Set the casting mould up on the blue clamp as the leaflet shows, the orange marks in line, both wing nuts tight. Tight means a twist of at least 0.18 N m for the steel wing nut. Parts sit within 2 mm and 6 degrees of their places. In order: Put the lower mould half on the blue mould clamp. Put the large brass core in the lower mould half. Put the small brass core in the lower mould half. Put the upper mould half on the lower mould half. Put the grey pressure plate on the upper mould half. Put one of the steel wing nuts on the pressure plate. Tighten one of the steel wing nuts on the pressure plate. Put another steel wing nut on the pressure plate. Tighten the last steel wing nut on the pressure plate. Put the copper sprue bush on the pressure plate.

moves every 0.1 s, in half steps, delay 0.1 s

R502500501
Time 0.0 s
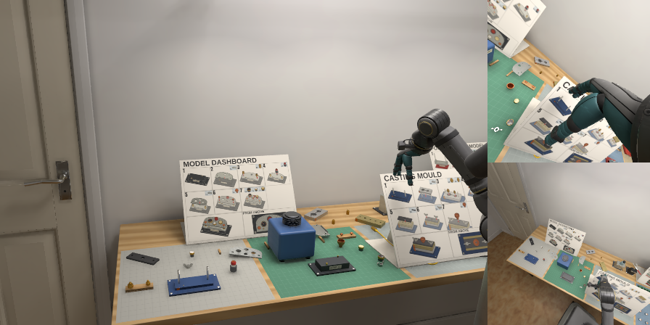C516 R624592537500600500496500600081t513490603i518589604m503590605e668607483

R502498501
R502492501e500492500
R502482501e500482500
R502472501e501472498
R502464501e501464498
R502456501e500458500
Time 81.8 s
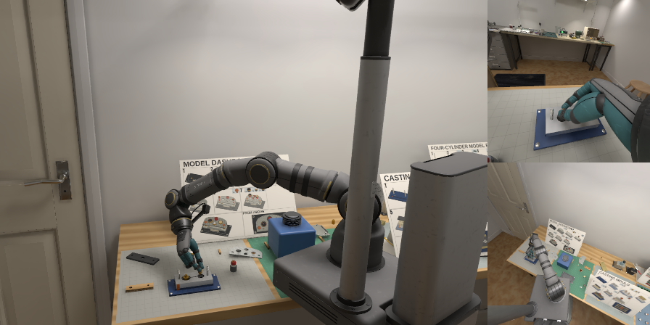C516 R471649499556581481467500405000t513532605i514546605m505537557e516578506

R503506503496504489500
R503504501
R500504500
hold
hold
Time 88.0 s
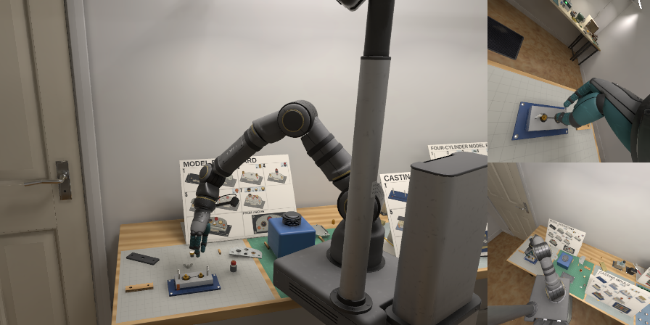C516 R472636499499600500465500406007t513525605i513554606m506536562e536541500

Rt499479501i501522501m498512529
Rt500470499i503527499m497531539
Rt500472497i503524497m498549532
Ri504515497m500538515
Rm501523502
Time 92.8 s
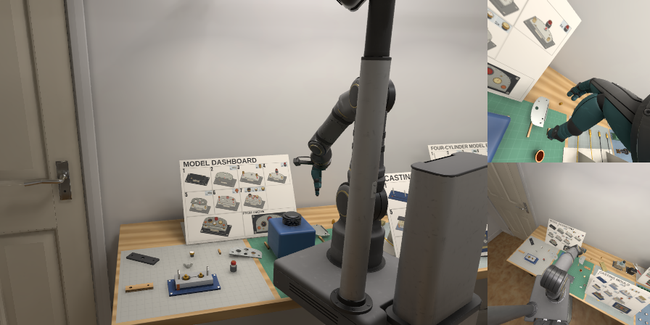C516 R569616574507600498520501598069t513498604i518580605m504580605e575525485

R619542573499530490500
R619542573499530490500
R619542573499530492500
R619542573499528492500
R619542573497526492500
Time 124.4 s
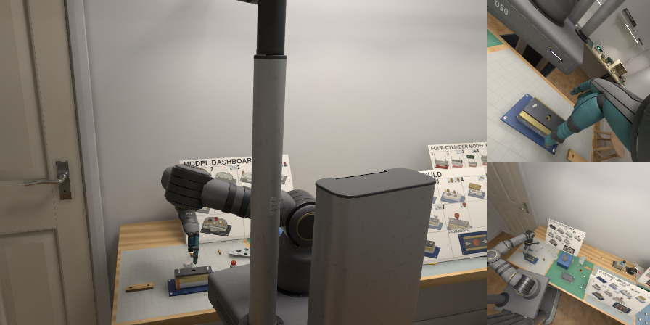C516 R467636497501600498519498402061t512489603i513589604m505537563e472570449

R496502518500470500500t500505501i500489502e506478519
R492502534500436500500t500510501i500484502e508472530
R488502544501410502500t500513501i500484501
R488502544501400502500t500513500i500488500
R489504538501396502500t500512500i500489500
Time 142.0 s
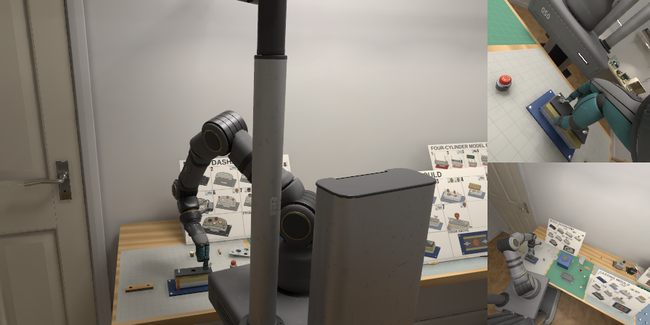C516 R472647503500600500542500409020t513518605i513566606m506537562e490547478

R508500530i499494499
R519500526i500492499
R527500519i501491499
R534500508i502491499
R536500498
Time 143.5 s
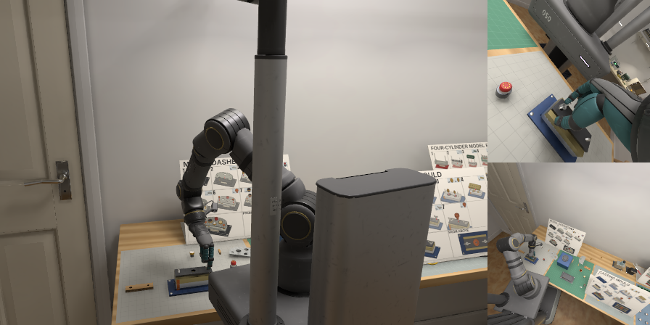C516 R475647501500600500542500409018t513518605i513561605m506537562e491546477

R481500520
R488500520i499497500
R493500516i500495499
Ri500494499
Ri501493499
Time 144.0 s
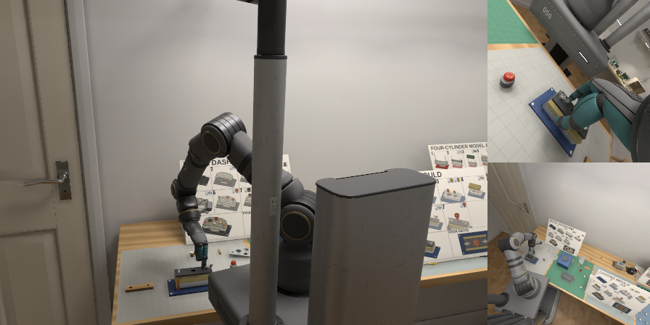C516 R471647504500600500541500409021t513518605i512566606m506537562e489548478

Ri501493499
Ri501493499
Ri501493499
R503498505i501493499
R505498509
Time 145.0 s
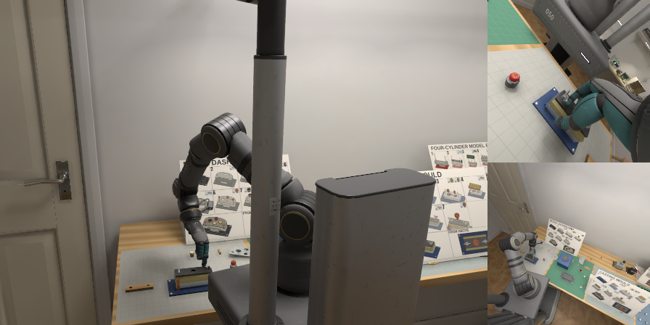C516 R472647506500600500541500409017t512518605i512559605m506537562e489549479

R515498510
R516500507
R518500504
R518500499i501500500
R517500497i501502500
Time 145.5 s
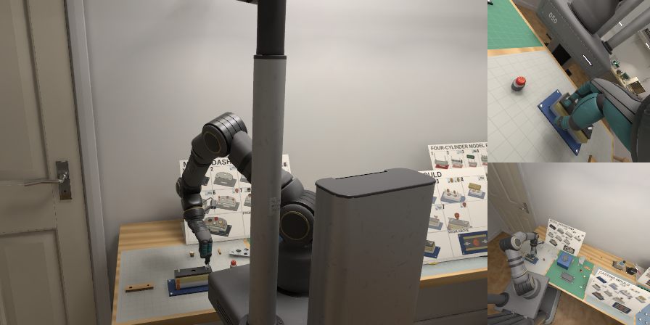C516 R474647508500600500541500409015t513518605i513555605m506537562e490548480

R516500496i500504501
R514500492i500505501
R513500490i500506501
R509500488i500506501
R507500487i500507501
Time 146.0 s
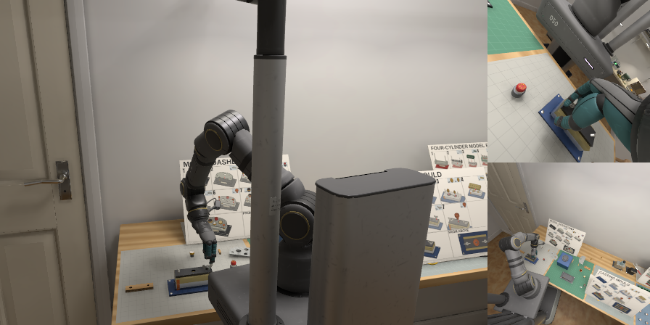C516 R477647507500600500541500409015t513518605i514555605m506537562e491547479

R502500487i499507501
R499500487i499507500
R497500486i499507500
R495500487i499507500
R493500488500506500500
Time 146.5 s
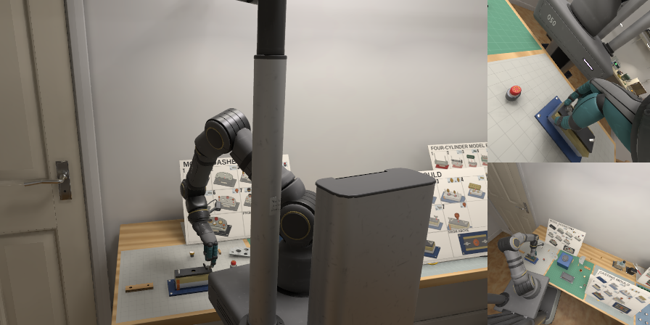C516 R478647504500600500541500409017t513518605i514558605m506537562e492546478

R495500491500520500500i498507501
R498500492500534500500i498508501
R500498496500542500500
R500498496500544500500i497507500
R498498497501546502500
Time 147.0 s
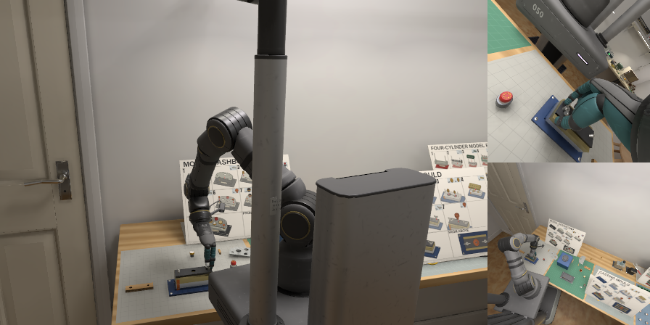C516 R477647503500600500525500403017t513518605i514559605m506537562e493545478

R496498497499546503500i497507500
R495498498498546501500
R493498499498546501500
R492498498500546500500i496507500
R492498498501546502500
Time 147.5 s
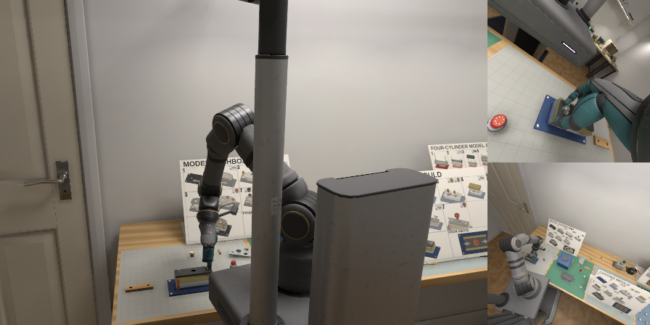C516 R478647502501600500491500400018t513518605i514560605m506537562e496543479

R491498500501546502500
R489498501499546503500i495507501
R489498504499546503500
R489498504501548502500
R488498507501548502500i494508500
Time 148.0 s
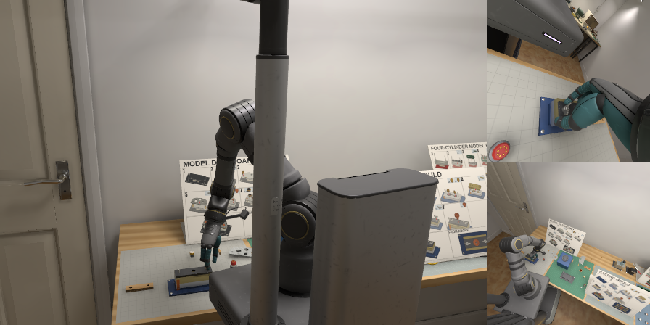C516 R479647501500600500458500409017t513518605i514559606m506537562e499540479

R488500507500542500500
R487500510501528502500
Ri493508499
hold
hold
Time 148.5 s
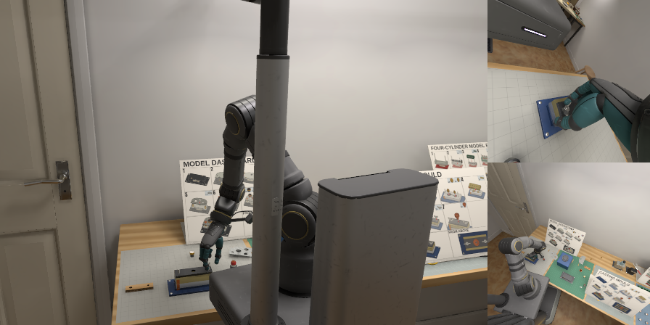C516 R479647501500600500437500422017t513518605i514559606m506537562e502538479

hold
R490496506t500501499i492506499
R494494501
R496480497t500501500
R497464499
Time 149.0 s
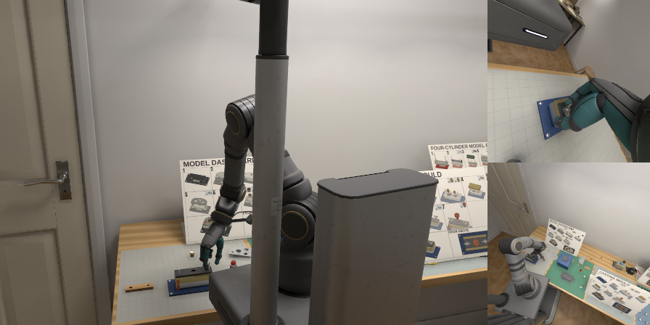C516 R480647500500600500437500422017t513519604i512560605m506537562e503537478

R503448501
R516442507498504501500i495503499
R555456512498512501500i500495500
R594470520500524500500i501493500
R625486526500536500500i501494500
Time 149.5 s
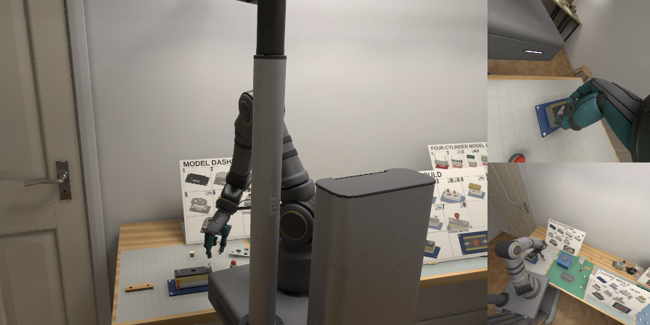C516 R485637501500600500433500426018t513519605i511564606m506537562e511531474

R638496528499544498500i501497500
R641502531499550498500
R643504530499556498500
R643504530500560500500
R643504530499564498500e516512541
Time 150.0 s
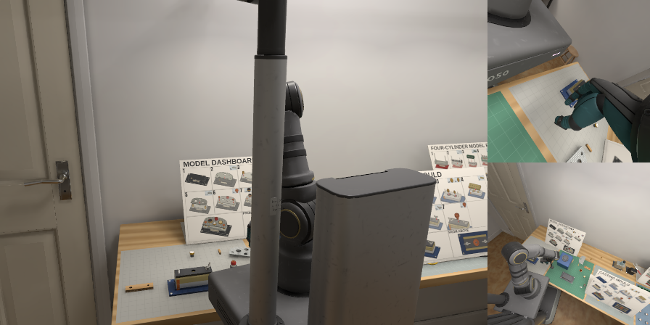C516 R516636508499600500410499456016t513519605i513559606m506537562e523528475

R643504530499568498500e514520554
R643504530499570498500
R643504530501570497500
R643506530501570497500
R643506530499572498500
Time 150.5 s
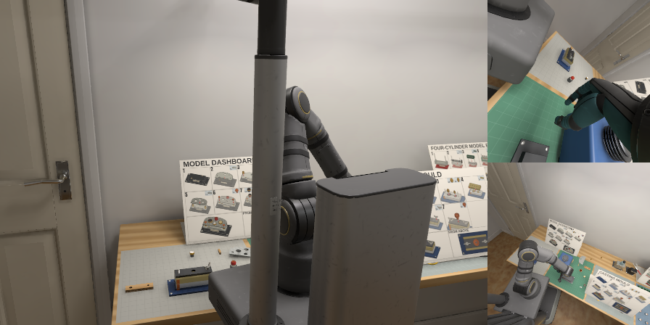C516 R549637514499600500400499509016t513519605i513559606m506537562e528533487

R643504530499572498500
R643504530499570498500
R643504530501566497500
R643504530501562497500
R643506530501560497500
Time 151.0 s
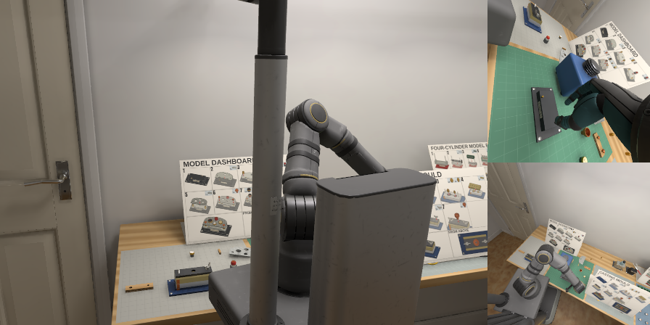C516 R581638521499600500420500560016t513519605i513559606m506537562e542542500

R638516528502554499500
R626528528502548499500
R594550520502538499500
R559566515501530497500
R527566508501520497500
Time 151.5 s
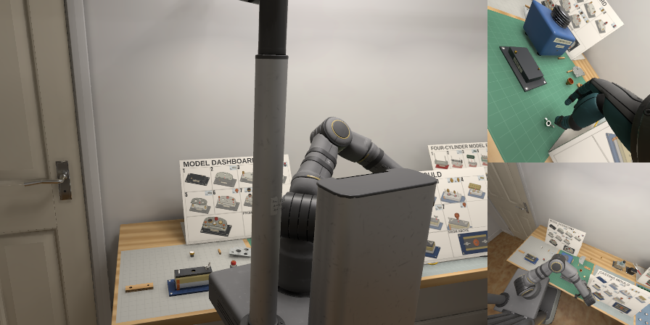C516 R609644526499600500448500585016t513519605i513559606m506537562e559555505

R510552506
R501532502
hold
hold
hold
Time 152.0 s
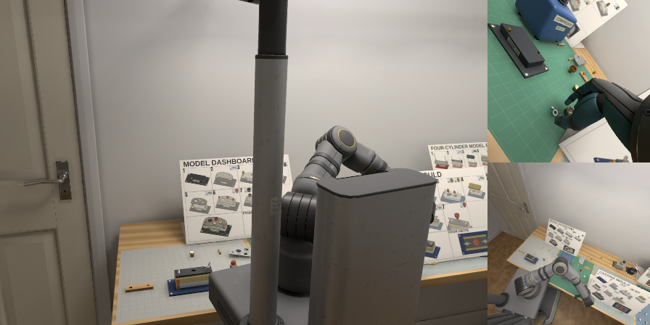C516 R611653527500600500453500588016t513519605i513559606m506537562e563561507

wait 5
R497500502
hold
hold
hold
R498514501500502500500
R497528502
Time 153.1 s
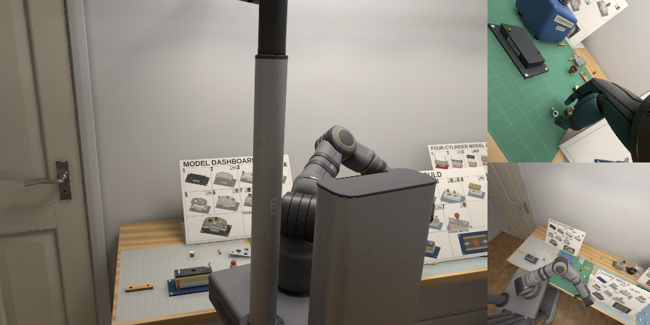C516 R611653527500600500453500588016t513519605i513559606m506537562e563561507

R497536502
R498530501
R497520499
hold
hold
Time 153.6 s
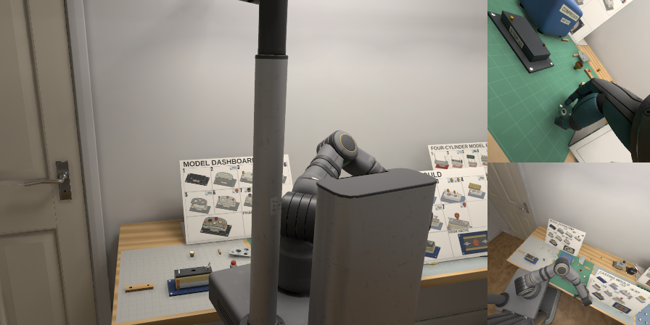C516 R610660527500600500454500589016t513519605i513559606m506537562e564564508

hold
Rt500504500i500496500
Rt500506500i500494500
Ri500494500
Rt500505500i500494500
Rt500505500i501494500
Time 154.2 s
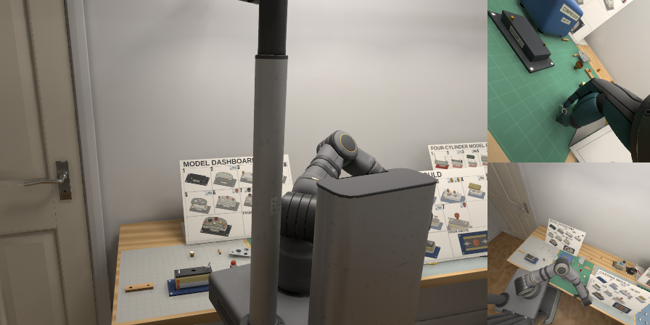C516 R610660527500600500454500589008t513525605i513554606m506537562e564564508

Rt500505500i501493500
Rt500506500i501493500
Rt500503499i500497499
Rt500506498i501493497m500500498
Rm500500497
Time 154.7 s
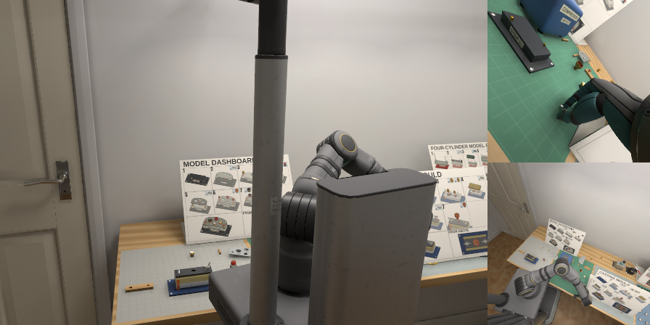C516 R610660527500600500454500589002t513528605i513549606m506537562e564564508

Rt501509498i502492498
Ri501493498m500500497
hold
hold
R501476502i501492498m500500498
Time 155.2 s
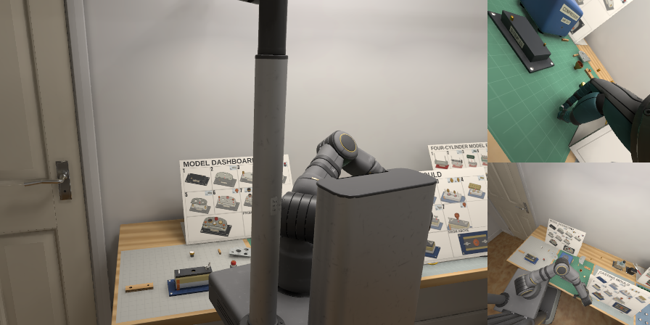C516 R610660527500600500454500589001t513529605i513548606m506537558e564564508

R498448501498498501500e480474497
R486414499500488500500
R468400495500474500500
R432410485500460500500
R396436478498450501500
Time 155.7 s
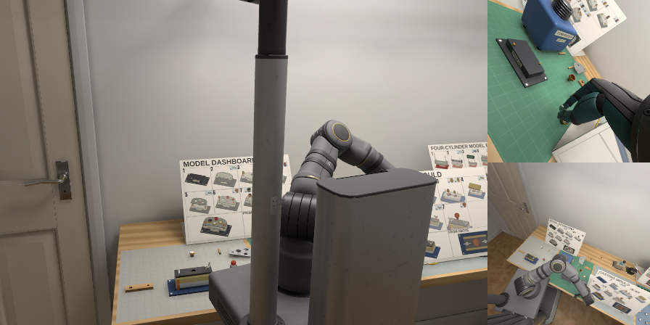C516 R607644526500600501445500584001t513529605i513548606m506537556e559557506

R371466474498442501500
R361486473498436501500
R357496470498432501500
R357500470498428501500
R355500471499422503500
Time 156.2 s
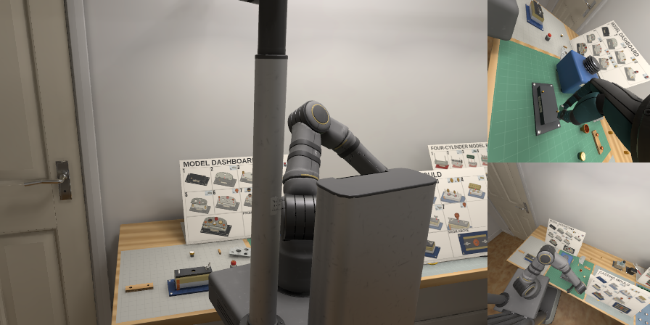C516 R578638520501600500413501550001t513529605i513548606m506537556e543544501

R357500470498420501500e429466460
R357498470498418501500
R357498470498416501500
R357500470499414503500
R357500470499414503500
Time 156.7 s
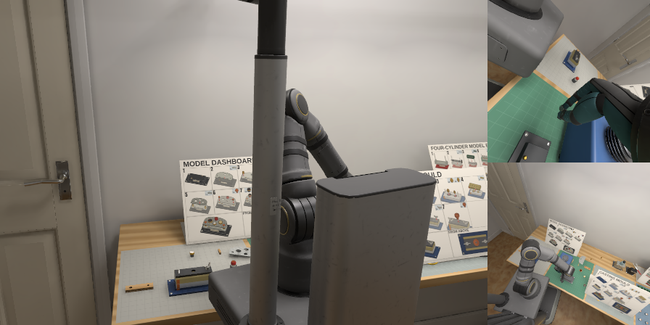C516 R545638513501600500401501488001t513529605i513548606m506537556e527535490

R357498470498414501500
R357498470500416500500
R359498469500418500500
R360498471499420503500
R360498471499424503500
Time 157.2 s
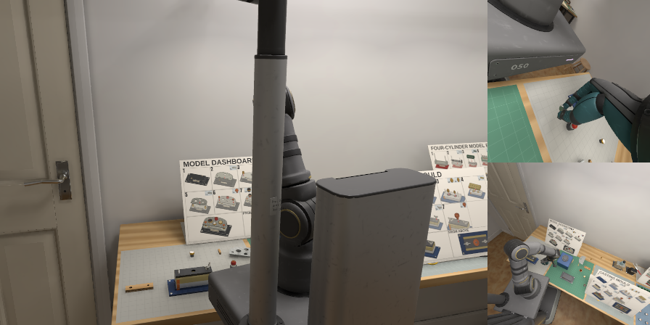C516 R512638506501600500430501429001t513529605i513548606m506537556e518531479

R358500472499426503500
R360500471500430500500
R360500471500436500500
R362500472499442503500
R367502472499450503500
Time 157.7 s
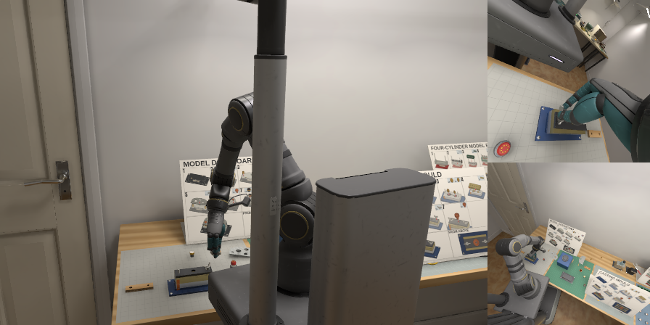C516 R480638499501600500479501402001t513529605i513548606m506537556e505535475

R385508475499460503500
R407516481501470502500
R441528490499480503500
R470532496
R491524500499496503500
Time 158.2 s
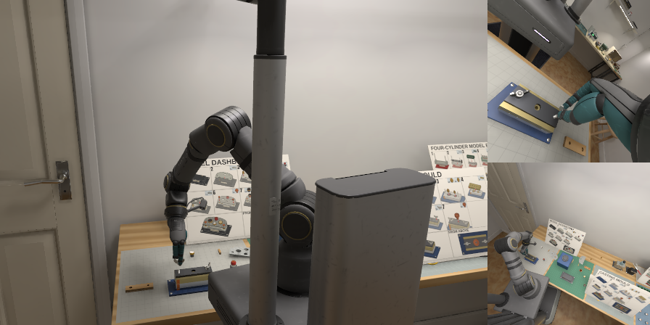C516 R458641494500600500507500400001t513529605i513548606m506537556e492544475

hold
hold
R503500501
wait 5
R504498503
hold
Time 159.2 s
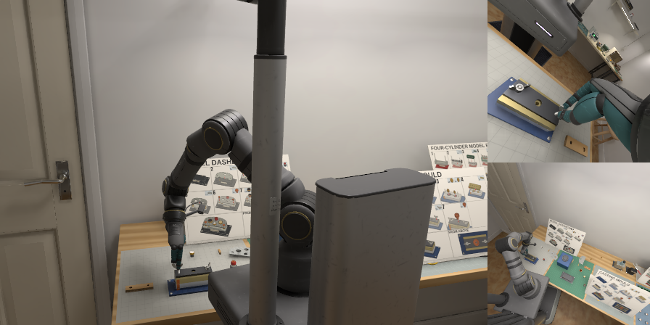C516 R457644494500600500508500400001t513529605i513548606m506537556e490546476

hold
hold
R504502503499500498500
R505504502497500499500
R505504502
hold
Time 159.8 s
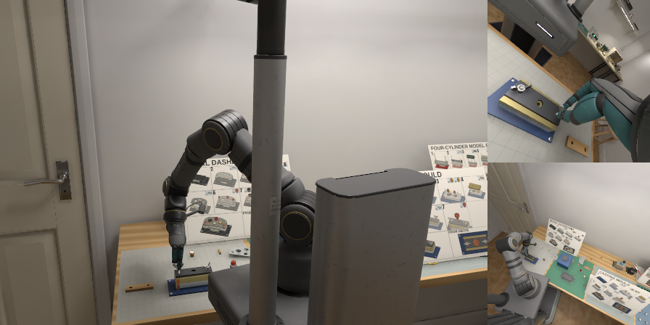C516 R458644494500600499508499400001t513529605i513548606m506537556e490546476

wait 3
R501500502
R501502502496500500500
R501504502
R501506502
R500506500
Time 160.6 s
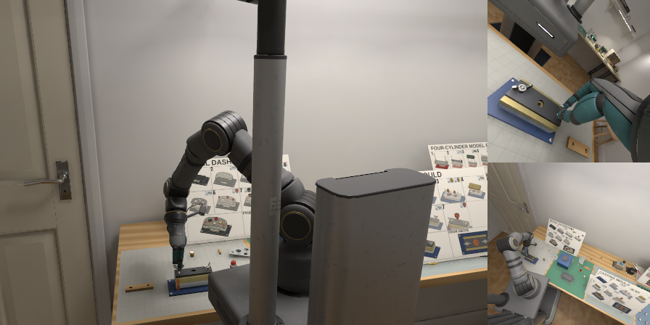C516 R458645494500600497508497400001t513529605i513548606m506537556e490547477

R502506499
R503506501
R503508501
R501506502
R498504501t501506498
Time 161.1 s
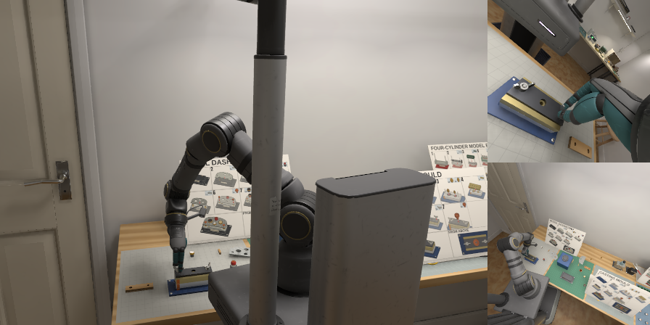C516 R458647494500600497508497400000t513530605i513547606m506537556e489548477

hold
hold
R500502500t499506498
Rm500500499
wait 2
R498502501
R498506501503498501500
R497508499
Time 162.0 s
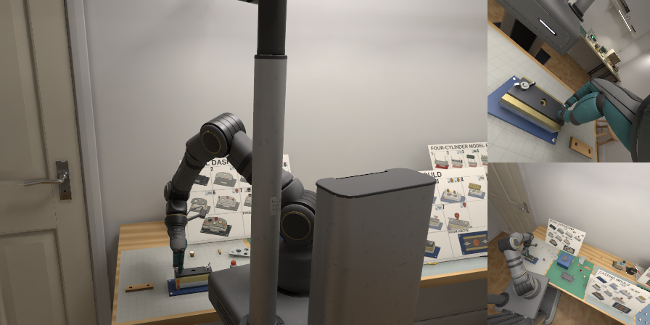C516 R458647494500600497508497400000t514530605i513547606m506537555e489548477

hold
R501500502500500500500
R499500503
hold
R498500501
hold
hold
R501500502
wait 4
R501500502
hold
hold
hold
